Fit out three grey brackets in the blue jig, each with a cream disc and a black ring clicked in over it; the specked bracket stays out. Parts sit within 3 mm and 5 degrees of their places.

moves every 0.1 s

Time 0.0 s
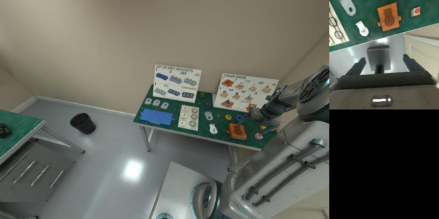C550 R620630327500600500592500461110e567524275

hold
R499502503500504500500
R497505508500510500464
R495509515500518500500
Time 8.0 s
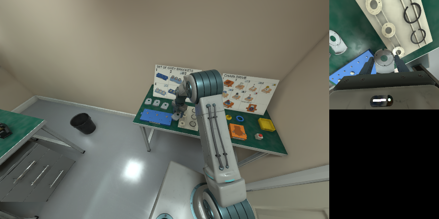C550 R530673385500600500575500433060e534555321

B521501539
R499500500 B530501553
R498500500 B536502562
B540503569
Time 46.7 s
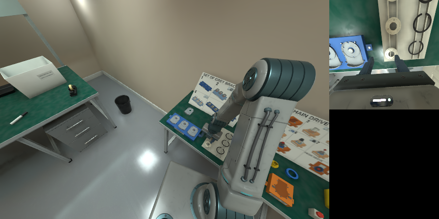C550 R577679333500600500576500435060e566538303

R509514488
R503511497
R500506499
R500502500
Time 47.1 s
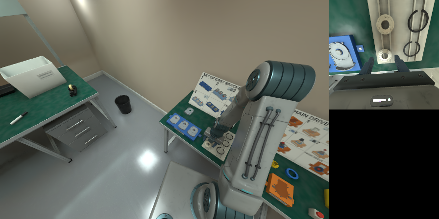C550 R580683329500600500576500434060e570541306

hold
hold
hold
hold
R501502500500496500500
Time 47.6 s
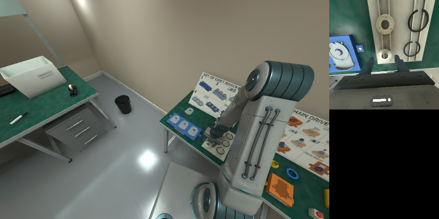C550 R580684330500600500576500435060e570541306

R501505500500491500500
R501508499500488500500
R501510499500489500500
R500509499500493500500
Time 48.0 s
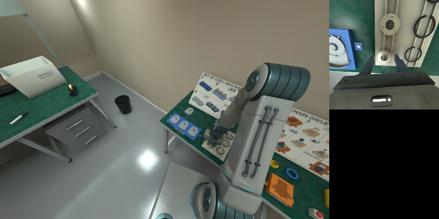C550 R580687329500600500584500446060e572543308

R500506500
R500503500
hold
hold
R500500500501500500478
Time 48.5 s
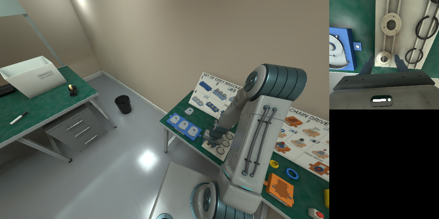C550 R580688329500600500586500448060e572545309

hold
R500500500500500500500
hold
hold
